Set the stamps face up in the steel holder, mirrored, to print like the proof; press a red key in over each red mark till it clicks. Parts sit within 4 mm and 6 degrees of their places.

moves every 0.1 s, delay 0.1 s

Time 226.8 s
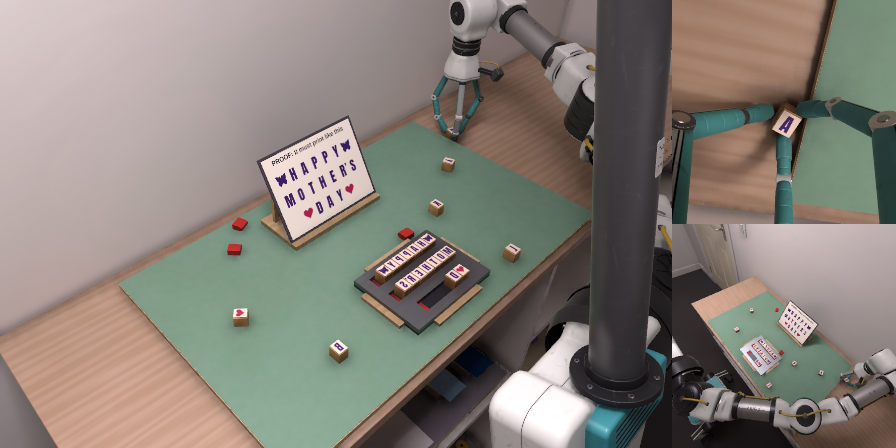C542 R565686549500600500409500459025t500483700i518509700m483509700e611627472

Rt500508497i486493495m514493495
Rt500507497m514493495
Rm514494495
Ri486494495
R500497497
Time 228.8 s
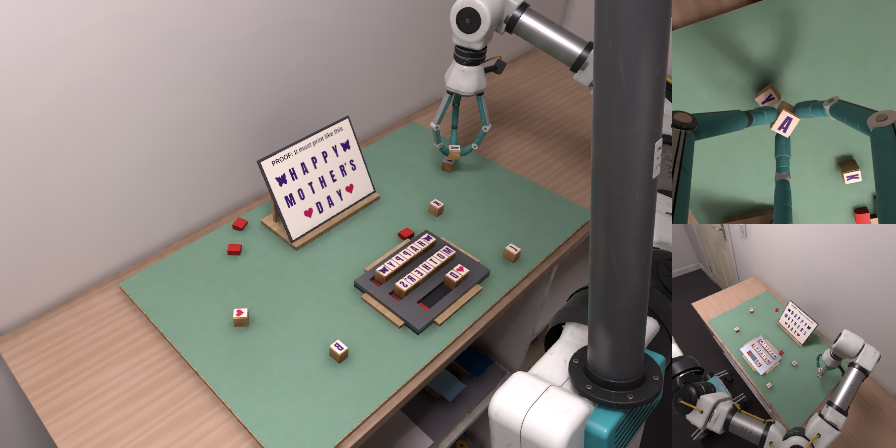C542 R558671505499600501504501400020t500487698i517507699m485507699e633625466

R487499420499438499500
R487499420499438500500e503501499
R487499420499439500500e499499500
R486499420498439500500e496496501
R487498420499439500500
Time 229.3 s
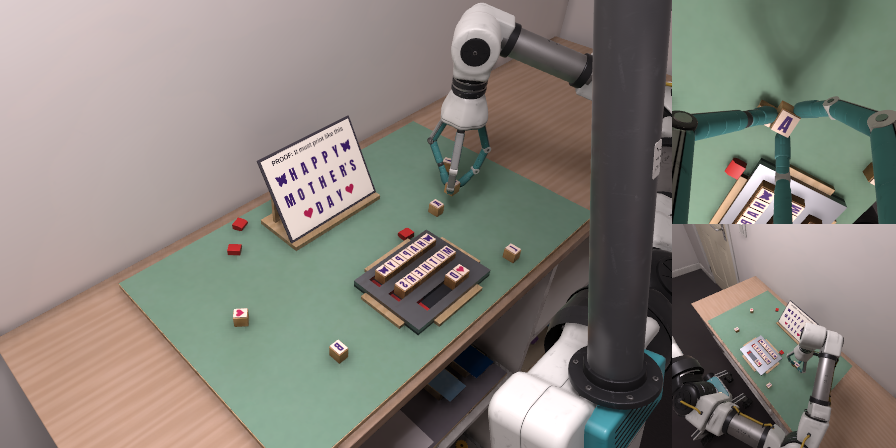C542 R552671474500600501576501435020t500487698i517507699m485507699e637627465

R487498420499439500500i485496495
R487499420499439500500
R487499421499439499500
R487501422499440499500e467490508
R487504423499441499500e463491509
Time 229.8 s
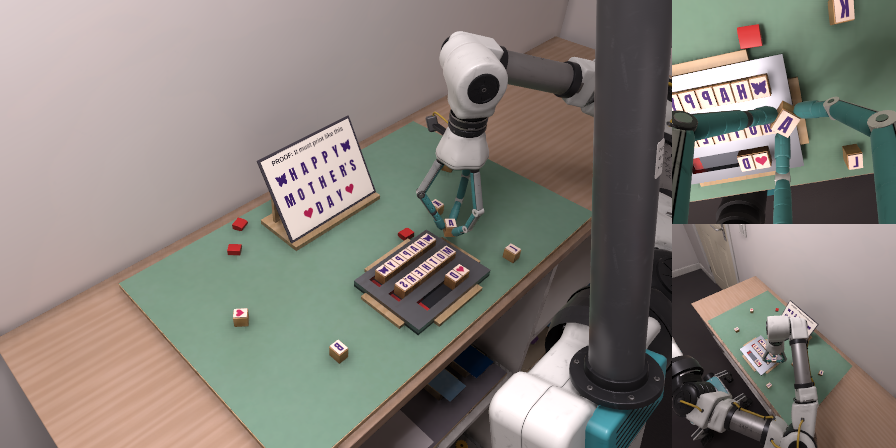C542 R547671444500600500599500512020t500487698i516508699m485507699e630624467

R489507431499448500500e464492507
R492509445499458500500e470497506
R495508463499472500500e480498503
R498505479499484500500e491502502
hold
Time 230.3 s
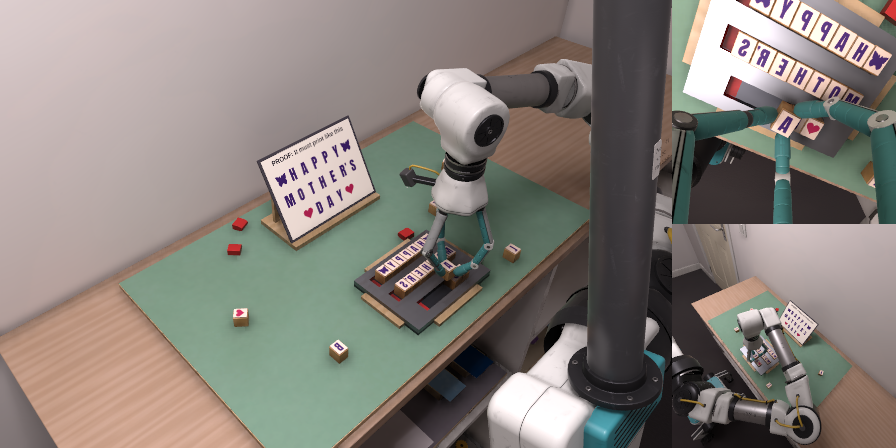C542 R543674422500600500575499566020t500487698i516508699m485507699e615620470

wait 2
R500499498
hold
R499502498
R499506497501499499500m515496495
R499510497502499498500
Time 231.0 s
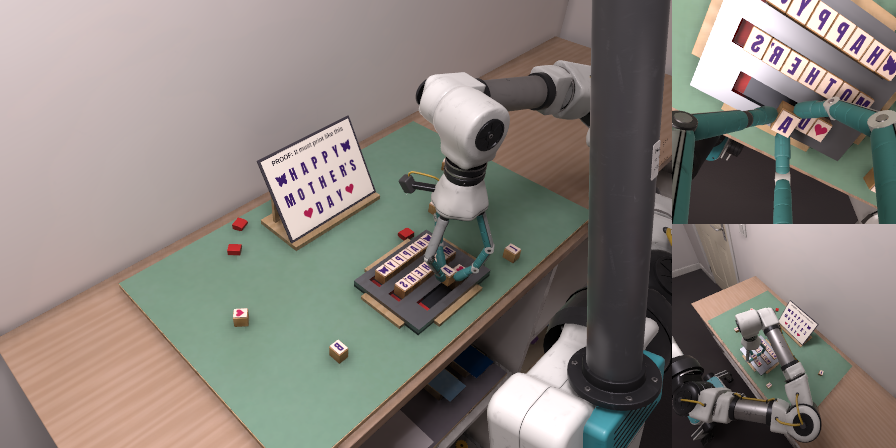C542 R543675420500600500572500569020t500487698i516508699m485507699e614620470

R499512498
R500512498i485496496
R500511499
R500509499
R500507499t500504499i484496495
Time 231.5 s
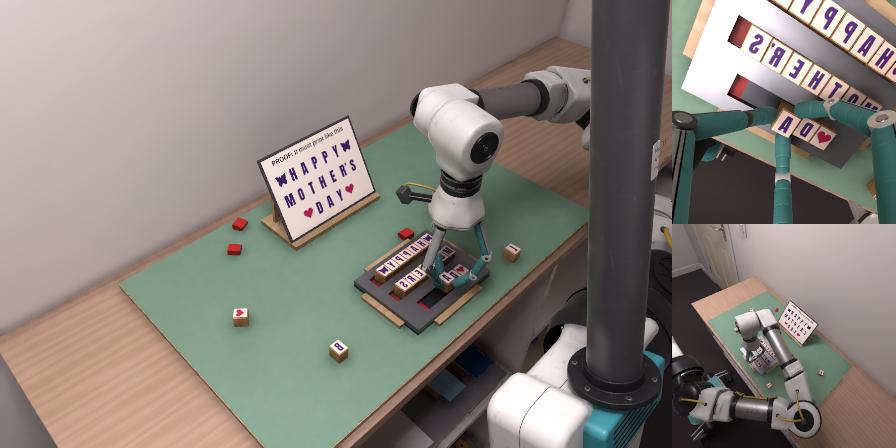C542 R543679420502600501572498570020t500487698i517508699m485508699e611621471

R501504499
R502502500
hold
hold
Rm516496495
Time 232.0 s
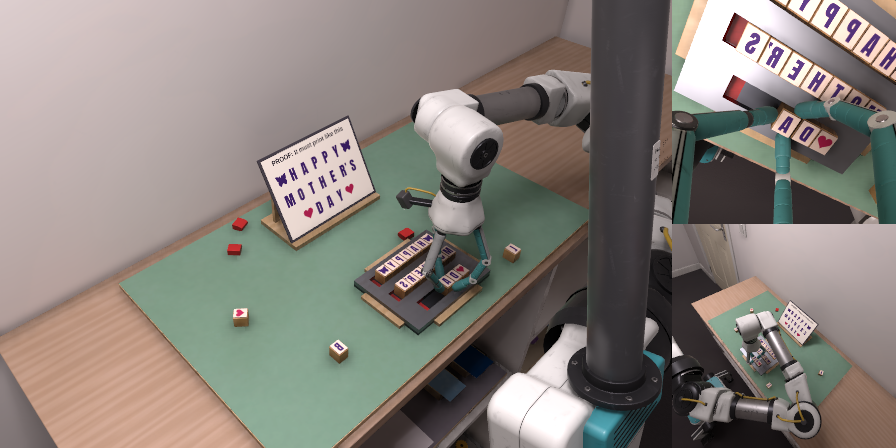C542 R543681421502600501572498570020t500487698i517508699m485508699e612623471

R500499499
hold
Rm515496495
hold
Rt500502500i492498498m508498498
Rt500499500i500500501m501500500
Ri501501500m499500500
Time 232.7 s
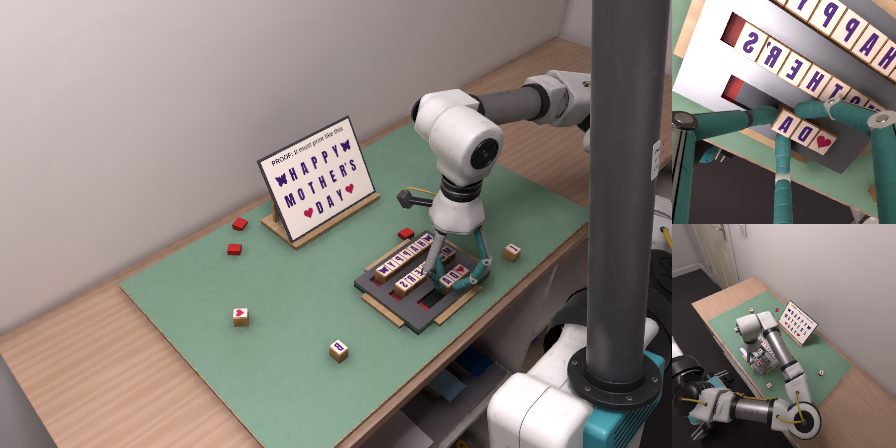C542 R543681421502600501572498570021t500487698i517508699m484508699e612623471

Rt500498500i501501500m499501500
Rt500498500i501501499m499501500
Rt500497500i502501500m498502500
Rt500492501i505504500m495504500
Rt500491501i504503500
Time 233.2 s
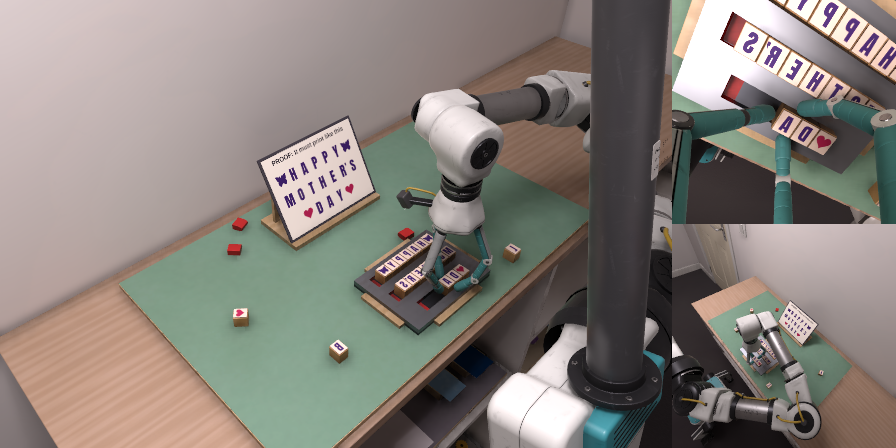C542 R543681421502600501572498570027t500483698i520510699m482510700e612623471

Ri502502500
hold
R500497498t500499500i500501500
R500493498t500499500
R500488498
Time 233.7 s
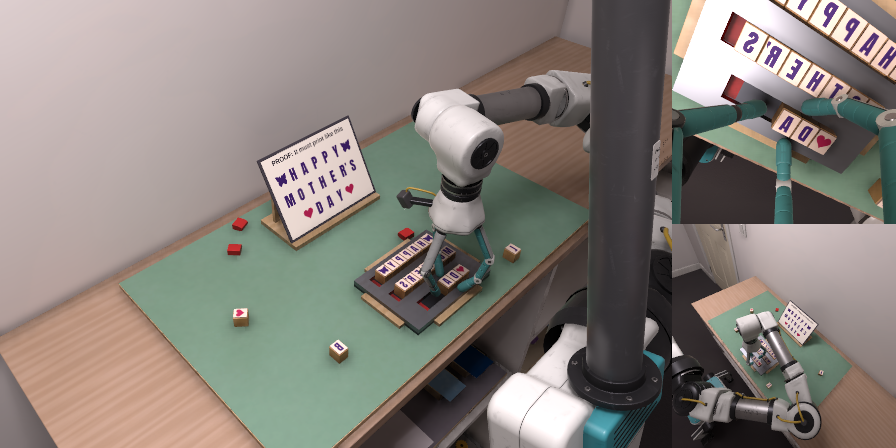C542 R543681421502600501572498570039t500475699i522513699m478513700e612623471

R500484499
R500483503500503500500
R502484510500509500500
R504487524500521500500e525501496
R506491540500536500500e535504494
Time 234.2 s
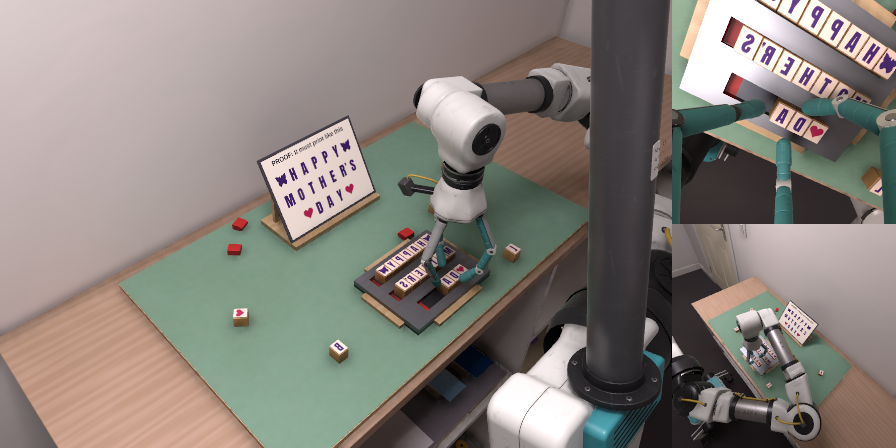C542 R544676422502600501575498566039t500474699i522513699m478513700e613621470

R508494553500548500500
R510497562501555500500
R510498567501559500500
R511498568501560500500
R511499568501561500500
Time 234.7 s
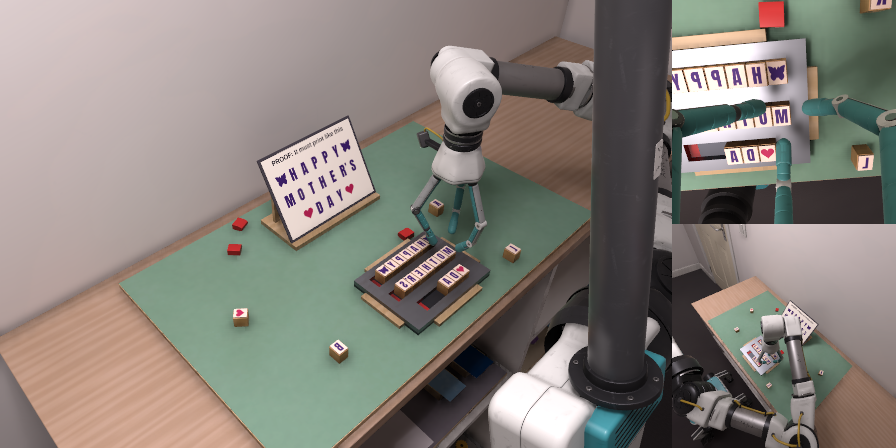C542 R547674444502600499600498507039t500474699i522513699m478513700e626624468

R511499568501561500500e524507493
R511499569502561500500e519505494
R511498569502561500500e514502495
R511499568502560500500
R511499568502560500500
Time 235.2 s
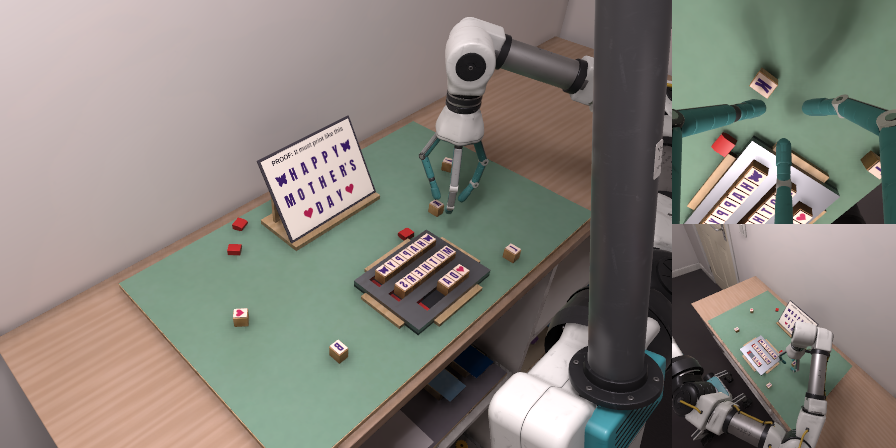C542 R551674471501600498573498432039t500474699i522513699m478513700e635626465

R511499568502561500500
R511499568502561500500
R510500567501560500500
R510502566501559500500e489498504
R509505558501553499500e487497504
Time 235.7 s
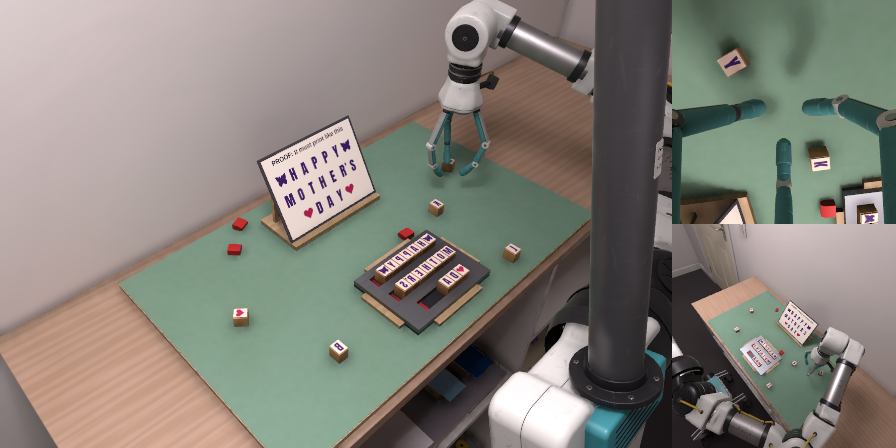C542 R555674498500600498500498400039t500474699i522513699m478513700e635627466

R507506546502542499500
R505505530502528499500
R503502516502516500500
R501500506501507500500
R500499501
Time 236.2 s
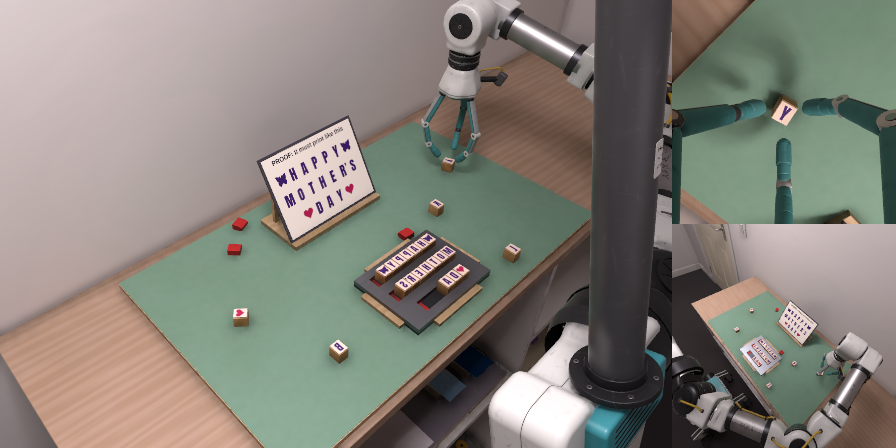C542 R557677513500600499455500411039t500474699i522513699m478513700e631626467

hold
hold
R500506498
R501512498501499501500
R502517498
R502516498
